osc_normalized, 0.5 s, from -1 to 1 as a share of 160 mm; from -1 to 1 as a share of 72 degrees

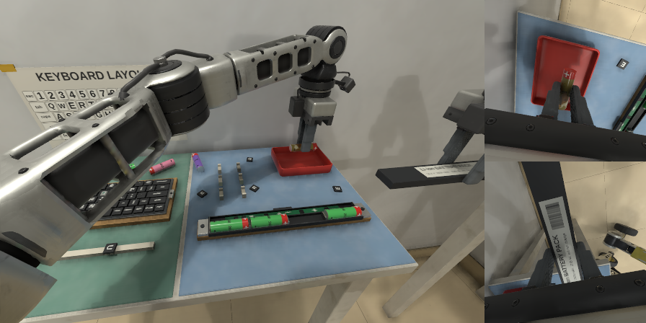R 530 -203 99, 0 0 -100, -86 -51 0, 36. L 575 64 64, 0 0 -100, -86 -51 0, 17. Base. Head 23 35. Camera 121 34 313, 75 32 -57, 39 -92 0

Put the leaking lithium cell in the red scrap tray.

[0.000, 0.000, 0.000, 0.000, 0.000, 0.000, 0.52, 0.010, 0.002, -0.049, 0.000, 0.000, 0.000, 1.00, 0.000, 0.000, 0.000, 0.000, 0.000]
